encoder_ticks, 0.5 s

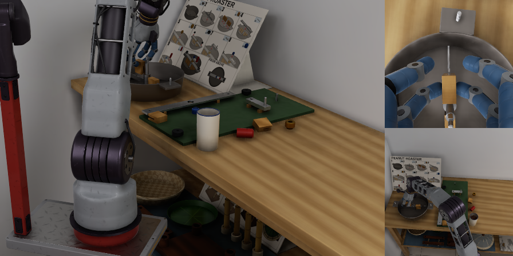R joints -5 18 93 22 54 28, 914 129 95, 24 33 -91, 83 -56 2, 34, tips 18 -25 147, 18 25 146, -18 14 144, -18 -14 145. Torso joints 173. Camera -901 -531 656, 89 23 -38, 26 -97 2
1990,2258,3103,2298,2666,2368,34,18,-25,147,18,25,146,-18,14,144,-18,-14,145,173

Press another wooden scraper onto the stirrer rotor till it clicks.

1989,2275,3129,2302,2633,2356,34,18,-25,147,18,26,146,-18,-2,137,-18,2,137,173
